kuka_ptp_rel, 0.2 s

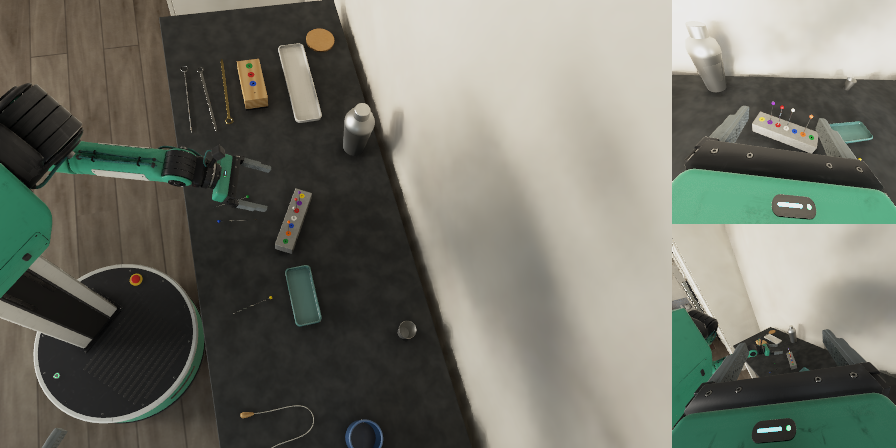R joints 50 28 -19 111 -64 70 -30, 513 -72 1465, -10 99 -7, 99 10 -1, 110. L joints -39 -1 33 131 11 -28 9, 331 514 1030, 81 46 -38, 49 -87 -1, 100. Torso joints 851. Camera 683 85 2152, -12 37 -92, 85 52 10

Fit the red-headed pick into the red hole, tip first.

L: PTP_REL {A1 -0.19, A2 -0.04, A3 0.05, A4 0.25, A5 0.11, A6 0.00, A7 0.06}
L: GRIP(110.0)
